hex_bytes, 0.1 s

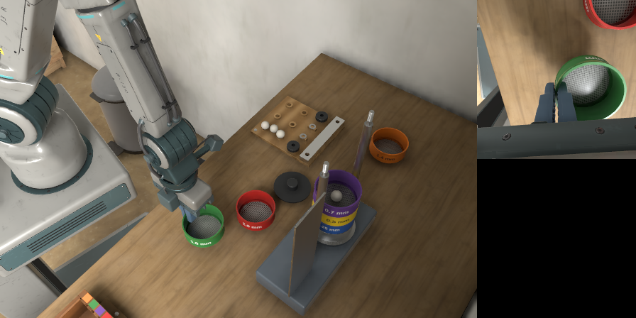R -138 761 454, 0 100 0, 76 0 -65, 3. Base. Camera 822, -4 79 61, 100 5 0

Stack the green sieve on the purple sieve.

8B9861726800800800FF3800800800
